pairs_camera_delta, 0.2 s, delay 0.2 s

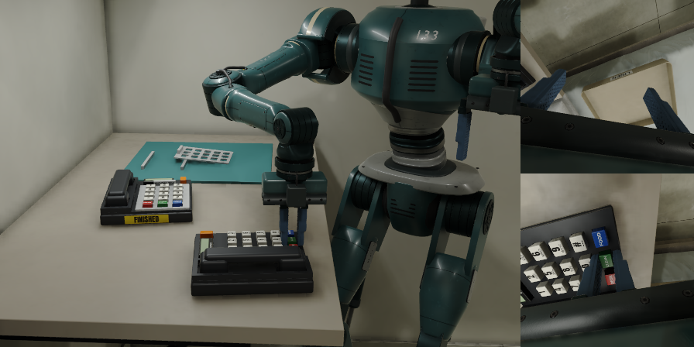R 58 117 1082, -1 95 31, 100 -1 7, 18. L 363 -22 896, -1 95 32, 79 20 -58, 110. Base. Camera 497, 1 -95 -32

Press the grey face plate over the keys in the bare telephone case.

R: position x=-5 y=-25 z=+3 rotation rx=-0.1 ry=+0.7 rz=+0.2 grip=+40 | L: position x=+0 y=+0 z=+0 | base forward=+0 left=+0 turn_left=+0.0
